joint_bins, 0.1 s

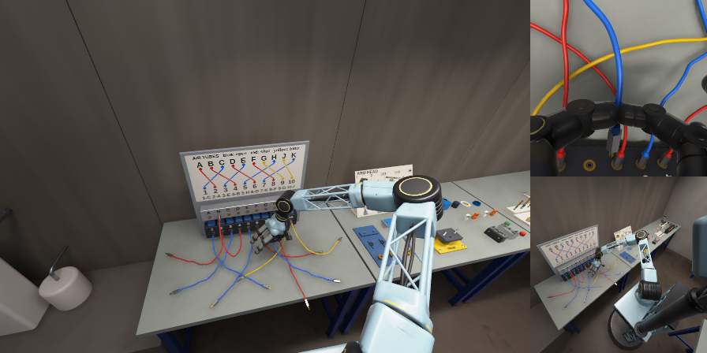R joints 47 76 66 109 -74 52 -54, 688 54 112, 1 23 -97, -28 93 22, 0, tips 0 -11 157, 30 94 176, 0 7 159, -30 94 176. Torso joints 686. Base. Head -9 36. Camera 27 190 1004, 80 -12 -58, -15 -99 0

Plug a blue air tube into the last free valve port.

124 132 126 119 127 126 134 0 128 128 128 128 128 128 128 128 128 128 128 128 129 128 128 128 128 128
